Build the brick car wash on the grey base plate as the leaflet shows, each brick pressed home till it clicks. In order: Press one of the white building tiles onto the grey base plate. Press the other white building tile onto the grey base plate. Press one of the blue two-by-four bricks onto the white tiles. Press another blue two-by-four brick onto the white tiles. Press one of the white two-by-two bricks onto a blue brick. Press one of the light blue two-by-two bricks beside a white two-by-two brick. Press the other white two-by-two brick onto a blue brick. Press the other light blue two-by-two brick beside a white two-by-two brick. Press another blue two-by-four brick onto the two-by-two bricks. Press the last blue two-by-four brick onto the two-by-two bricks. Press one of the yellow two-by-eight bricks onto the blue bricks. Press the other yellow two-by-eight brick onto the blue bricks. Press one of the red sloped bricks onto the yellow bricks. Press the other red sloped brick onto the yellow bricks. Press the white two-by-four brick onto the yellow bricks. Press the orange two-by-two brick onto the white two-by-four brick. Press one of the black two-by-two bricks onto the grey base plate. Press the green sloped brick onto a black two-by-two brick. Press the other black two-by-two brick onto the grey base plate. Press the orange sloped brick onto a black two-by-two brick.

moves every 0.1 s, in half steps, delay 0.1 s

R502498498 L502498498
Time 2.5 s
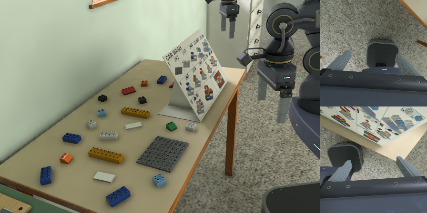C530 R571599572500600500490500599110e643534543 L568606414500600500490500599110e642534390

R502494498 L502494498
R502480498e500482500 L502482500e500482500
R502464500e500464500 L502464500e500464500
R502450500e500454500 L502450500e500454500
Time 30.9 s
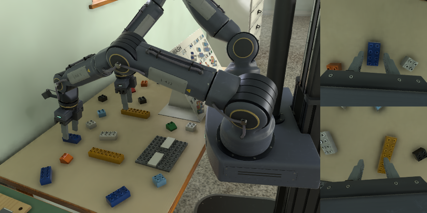C530 R459647507500600500518500598048e513537531 L406659475481598507535500594048e477567433

L500512498
L502508500500500500460
L502502498500500502460
L502498498500500502460
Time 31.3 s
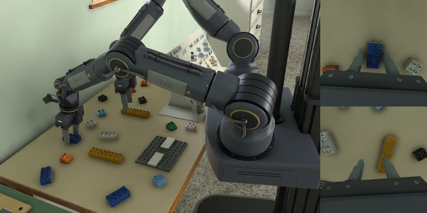C530 R459647507500600500518500598048e513537531 L406661475482598507535500594048e476569433

hold
L502498500500500500460
L502500500500500500469
L504498499500502500500
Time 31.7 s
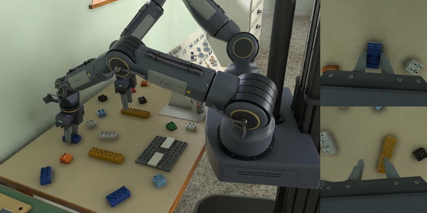C530 R459647507500600500518500598048e513537531 L406661475481598507535500594031e476569433

L517486495500510500500
L534474490500520500500
L563464482500538500500
L588464476500554498500
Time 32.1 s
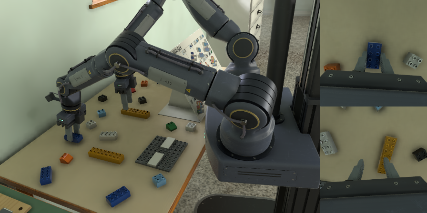C530 R459647507500600500518500598048e513537531 L410658474482598508545501589031e478559429

L606466469500566498500
L616470467500570498500
R500498500 L619476466500572500500
L621480466500574500500
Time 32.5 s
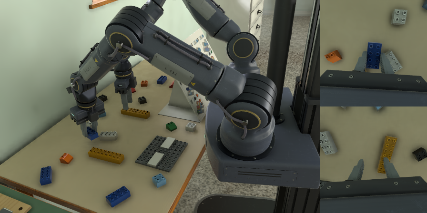C530 R459647507500600500518500598048e513537531 L432651468488598516581500559031e484543414

L621484464500576498500
L621486466498576498500
L621492464498576498500
L619500466500572500500
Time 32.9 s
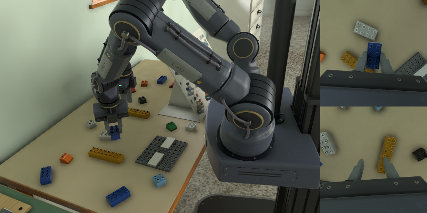C530 R459647507500600500518500598048e513537531 L457648461498598520600501509031e490535401

L613510465500570500500
L602518469500562498500
L574528478500544498500
L541532488500526500500
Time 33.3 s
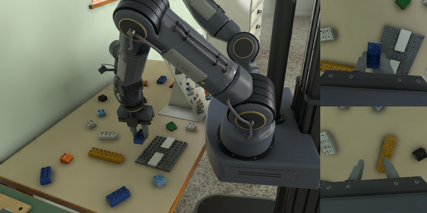C530 R459647507500600500518500598048e513537531 L479651454507598519593500463031e491534395

L520528494498512500500
L509520498
L502508500500500500500
hold
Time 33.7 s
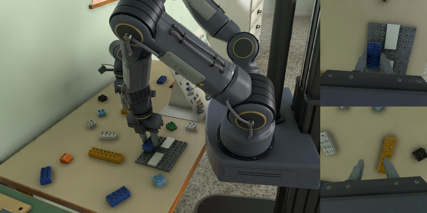C530 R459647507500600500518500598048e513537531 L483656453509598518589500455031e489536397

hold
L498502500
L496506499
L496510499
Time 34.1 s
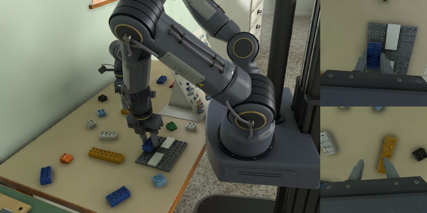C530 R459647507500600500518500598048e513537531 L482657453509598518589500455031e488537397

L498510500
L502506498
L505502497
L504500501
